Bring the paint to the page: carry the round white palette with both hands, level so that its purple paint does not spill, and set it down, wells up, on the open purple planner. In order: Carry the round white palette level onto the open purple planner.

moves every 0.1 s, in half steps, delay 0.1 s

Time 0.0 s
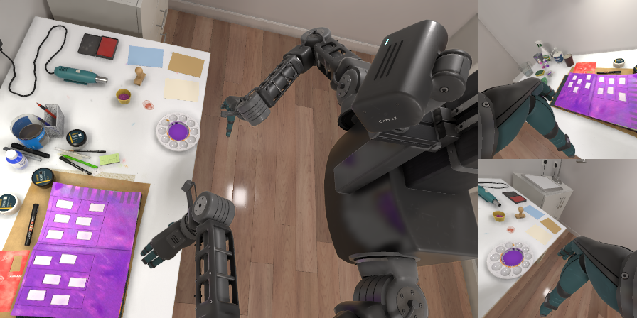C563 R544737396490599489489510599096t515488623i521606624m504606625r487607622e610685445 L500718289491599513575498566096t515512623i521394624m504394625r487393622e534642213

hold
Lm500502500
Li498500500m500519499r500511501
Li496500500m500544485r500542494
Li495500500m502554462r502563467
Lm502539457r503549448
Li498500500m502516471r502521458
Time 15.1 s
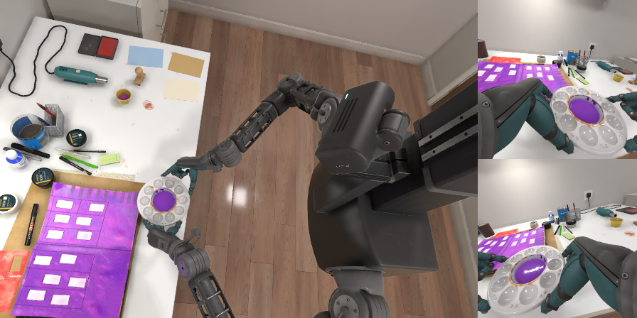C563 R507773346468573440412500548069t514492624i511608622m506543571r490540563e604727430 L497771314504573568600500495069t514508624i511391622m506457570r490460563e567729201

hold
hold
R493498488 L497498506
R482498485498494501500 L489498501502500499500
R468496479 L475498496
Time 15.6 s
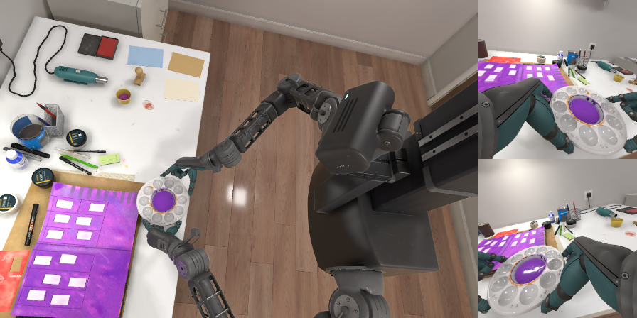C563 R506773345468574440412500547069t514492624i511608622m506543571r490540563e604728430 L496771313504573568600500495069t514508624i511391622m506457570r490460563e567729201

R454496476497492499500 L463498491500500500500t501497501i504507503
R437496469497490499500 L447496484501498502500
R424496463498490501500 L435496479503496501500
R414496457498488501500e423508461 L426498475503494501500
R405496455498488501500e415500456 L420498472501494502500
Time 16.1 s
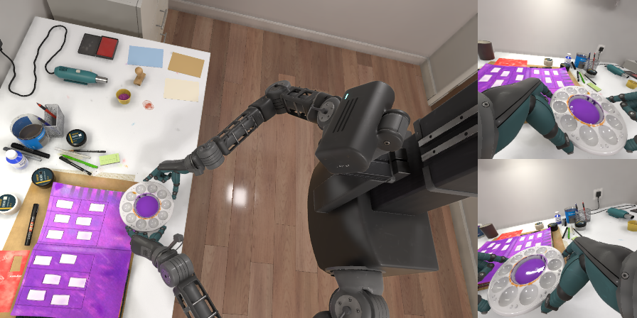C563 R491773339471573439410500543069t514492624i511608622m506543571r490540563e593731423 L482771307500573568600499500069t514508624i511392622m506457570r490460563e563726202

R402496457498488501500 L415496472500494500500
R403496454497488499500 L415496472500496500500
R407500454499488498500 L418502473501496502500
R411504456498488501500 L422506475501494502500
R423510461498490501500 L434510480503496501500
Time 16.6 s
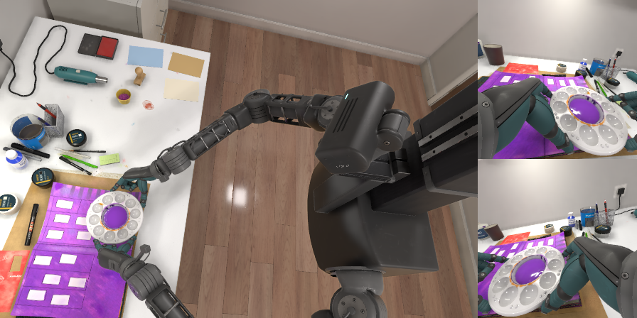C563 R465773330476573437407500536069t514492624i511607622m506543571r490540563e572730410 L459772297495574568600499507068t514508624i511392622m506457570r490460563e554720206

R439514466498492501500e443480452 L446514487503498501500
R455520470498492501500e457482460 L460520490501498502500
R468522479 L474522499
R483522482 L486522503501500502500
R491522484500496500500 L491520505
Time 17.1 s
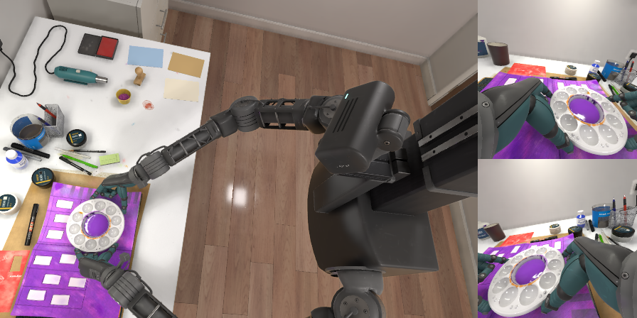C563 R451779326478573435405500532069t514491624i511607622m506543571r490540563e560727398 L447777292493573568599499511068t514507624i511392622m506457570r490460563e548718212

R498518488 L498518508
R500512488 L499512510
hold
L501500511
hold
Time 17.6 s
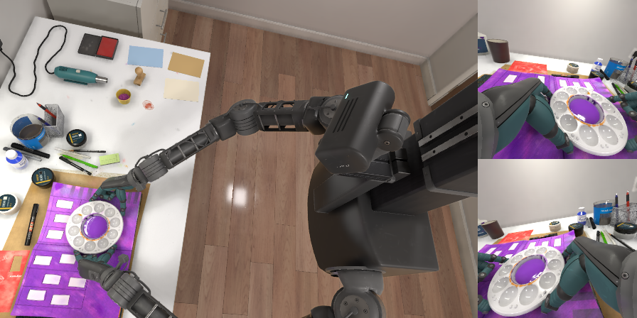C563 R450783325478574436405500532069t514491624i511607622m506543571r490540563e559727395 L446781292492573568599500512068t514507624i511392622m506457570r490460563e547719214

R501498490
hold
R501500490 L501498511
R501502490t500504501i503493503m500500499r500500499 L503500510t501498500i503505502
R504500495t500501500i501498501 L504500502t500499500i501502501
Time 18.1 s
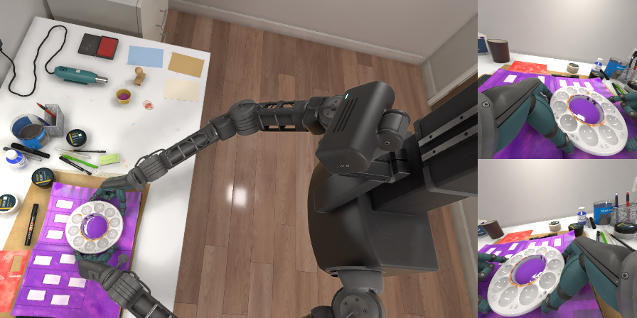C563 R450783325478574436405500532069t514491624i511607622m506543571r490540563e559727395 L446781292492573568599500512068t514507624i511392622m506457570r490460563e547719215

R508498502t500499500i500499500m500500501r500500501 L504498495t500501500i500499500
R509496511t500497499i500499500m500500501r500500501 L504496491t500503499i500497499
R507494517i500501500 L503492485t500504499i500496498
R507488524 L503486477t501503499
R511480528t501497499i502503499m500500501r500500501 L507480471i502501501m500500502r500500501
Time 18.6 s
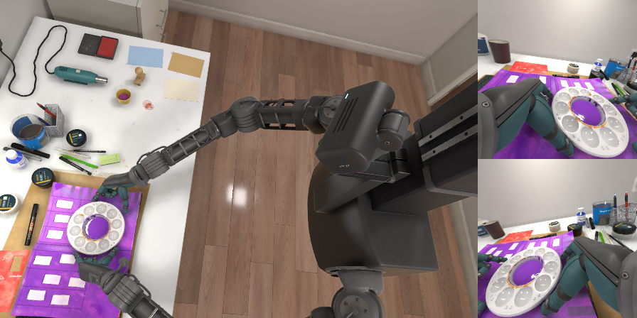C563 R452782327479573435405500531070t514489623i511604624m506543571r490540564e560727398 L447780289492573568599500511073t514511623i511389621m506457570r490460563e548718212

R526462529t501498500i503501500m500500502r500500502 L520462466t501501500i503503502m500500503r500500502
R540446530t501499500i503501500m500500502 L534444462i503503502m500500503r500500503
R559442526e539486568 L554440465i502503501
R573444519500498500500m500500501e545486567 L568446470
R578458511t500501500i501502499e548492556 L576458475
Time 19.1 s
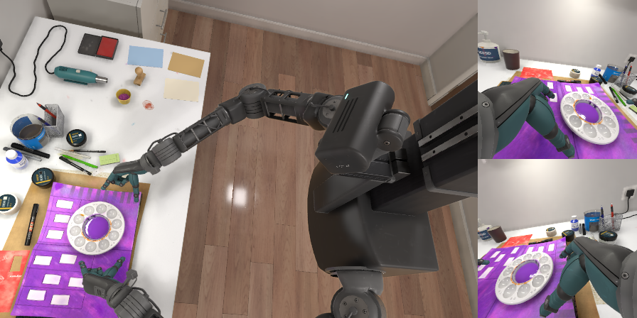C563 R462769335479573435405500531071t515487623i515603624m506543574r490540565e567725411 L456768280492573568599500511071t514512623i515396624m506457574r490460566e554714199

R572468505e544496544 L571468480
R554480502e531496531 L553478488m500500501
R535488501 L534488495i500496499
R516494500r500500501 L515494498
hold
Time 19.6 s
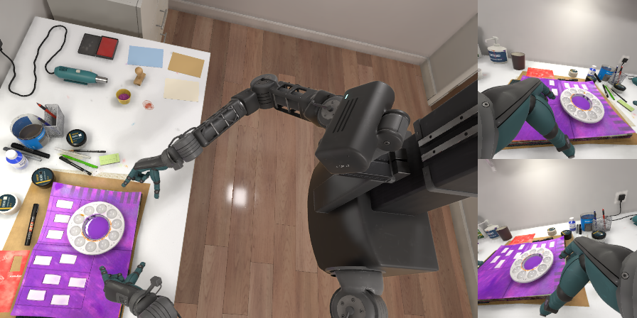C563 R477763336479573435405500530069t515488623i515601625m506543574r490540566e577723422 L471761276492573568599500511071t515512623i515396624m506457574r490460566e566710186

hold
hold
hold
hold
hold
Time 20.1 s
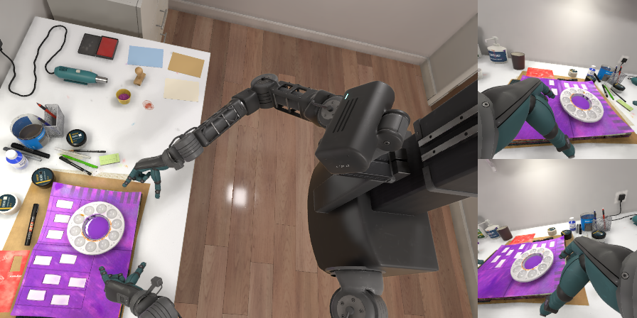C563 R478763336480573435405500530069t515488623i515601625m506543574r490540566e577723422 L471761276493573568599500511072t515512623i515394624m506457575r490460566e566710186

hold
hold
hold
hold
hold
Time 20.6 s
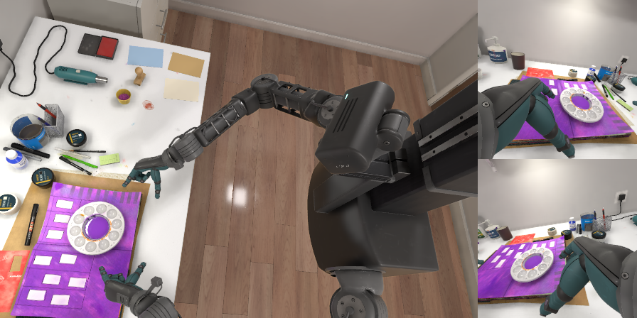C563 R478763336480573435405500530069t515488623i515601625m506543574r490540566e577723422 L471761276493573568599500511072t515512623i515394624m506457575r490460566e566710186

hold
hold
hold
hold
hold
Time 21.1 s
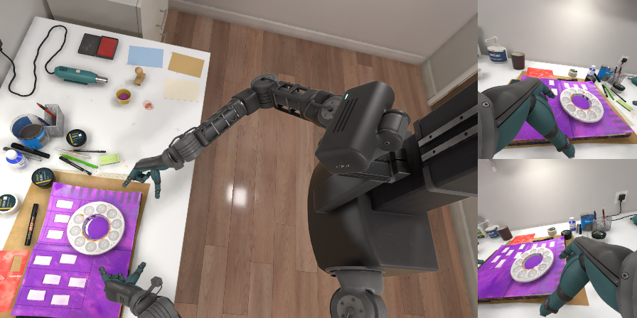C563 R477763336480573435405500530069t515488623i515601625m506543574r490540566e577723422 L471761276493573568599500511072t515512623i515394624m506457575r490460566e566710186

hold
hold
hold
hold
hold
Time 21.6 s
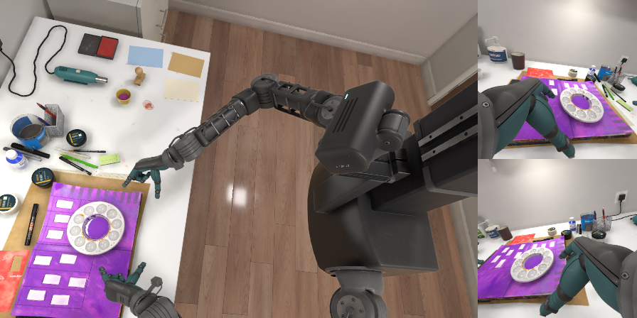C563 R477763336480573435405500530069t515488623i515601625m506543574r490540566e577723422 L471761276493573568599500511072t515512623i515394624m506457575r490460566e566710186

hold
hold
hold
hold
hold
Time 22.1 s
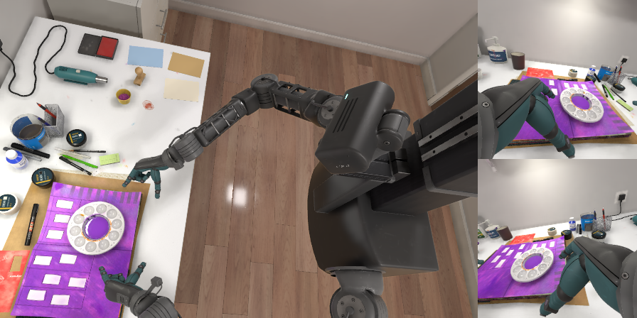C563 R477763336480573435405500530069t515488623i515601625m506543574r490540566e577723422 L471761276493573568599500511072t515512623i515394624m506457575r490460566e566710186

hold
hold
hold
hold
hold
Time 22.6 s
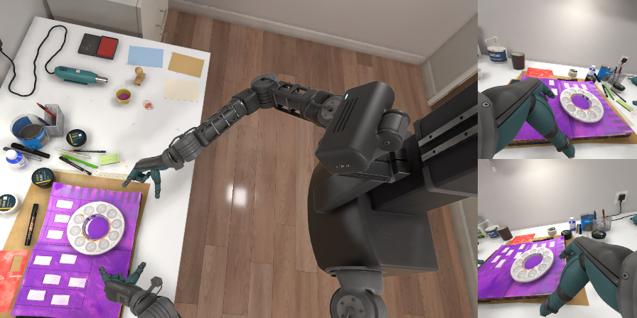C563 R477763336480573435405500530069t515488623i515601625m506543574r490540566e577723422 L471761276493573568599500511072t515512623i515394624m506457575r490460566e566710186

hold
hold
hold
hold
hold
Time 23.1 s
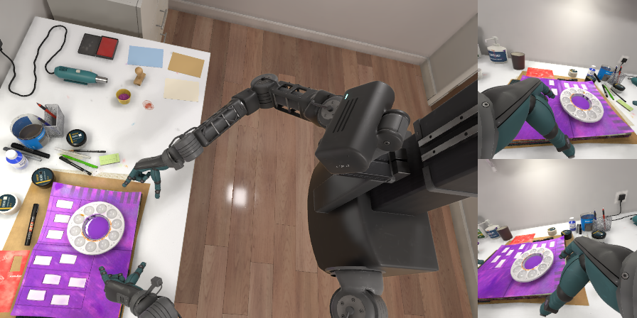C563 R477763336480573435405500530069t515488623i515601625m506543574r490540566e577723422 L471761276493573568599500511072t515512623i515394624m506457575r490460566e566710186

hold
hold
hold
hold
hold
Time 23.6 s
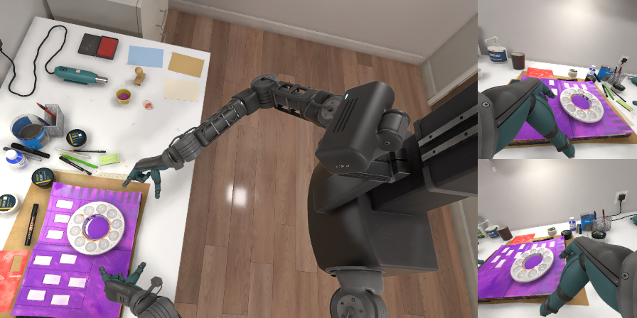C563 R477763336480573435405500530070t515488623i515601625m506543574r490540566e577723422 L471761276493573568599500511072t515512623i515394624m506457575r490460566e566710186

hold
hold
hold
hold
hold
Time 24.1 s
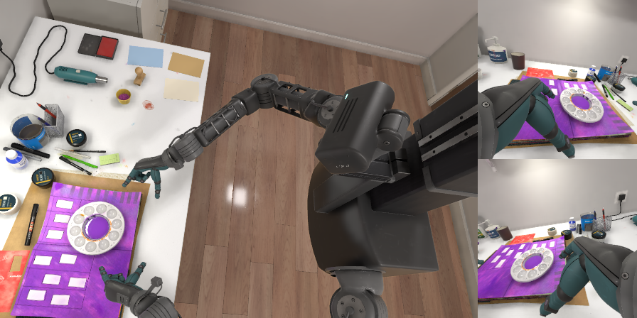C563 R477763336480573435405500530070t515488623i515602625m506543574r490540566e577723422 L471761276493573568599500511072t515512623i515394624m506457575r490460566e566710186

hold
hold
hold
hold
hold
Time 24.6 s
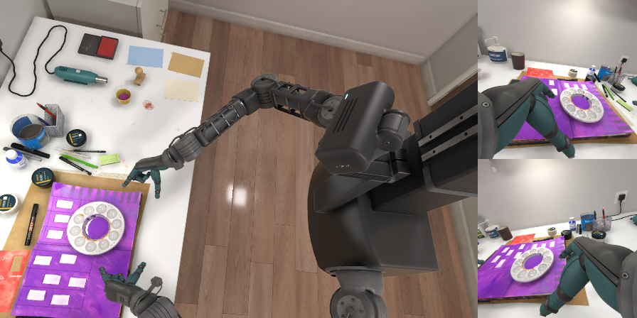C563 R477763336480573435405500530070t515488623i515602625m506543574r490540566e577723422 L471761276493573568599500511072t515512623i515394624m506457575r490460566e566710186

hold
hold
hold
hold
hold
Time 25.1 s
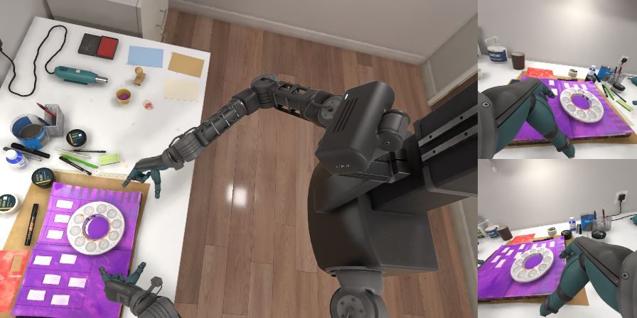C563 R477763336480573435405500530070t515488623i515602625m506543574r490540566e577723422 L471761276493573568599500511072t515512623i515394624m506457575r490460566e566710186

hold
hold
hold
hold
hold
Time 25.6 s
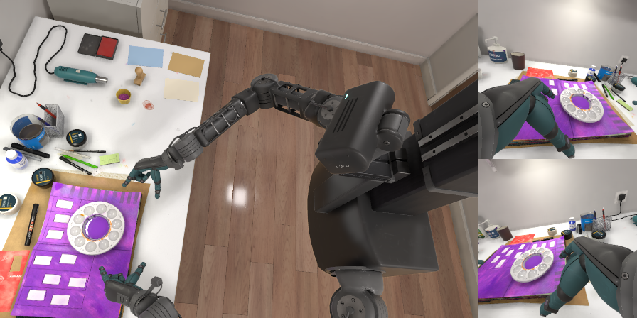C563 R477763336480573435405500530070t515488623i515602625m506543574r490540566e577723422 L471761276493573568599500511072t515512623i515394624m506457575r490460566e566710186

hold
hold
hold
hold
hold
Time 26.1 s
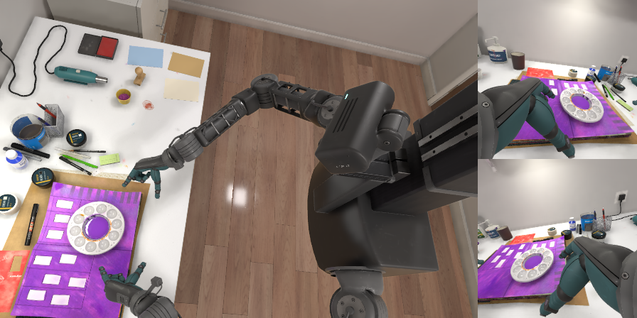C563 R477763336480573435405500530070t515488623i515602625m506543574r490540566e577723422 L471761276493573568599500511072t515512623i515394624m506457575r490460566e566710186

hold
hold
hold
hold
hold
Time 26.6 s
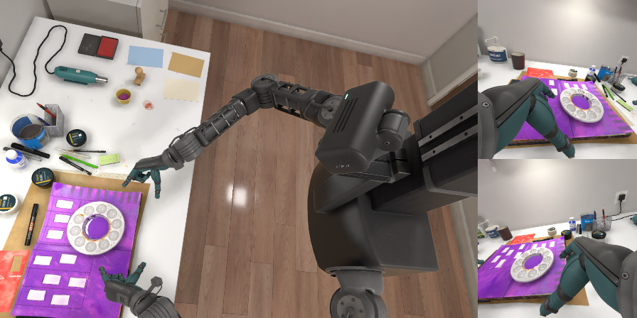C563 R477763336480573435405500530070t515488623i515602625m506543574r490540566e577723422 L471761276493573568599500511072t515512623i515394624m506457575r490460566e566710186

done
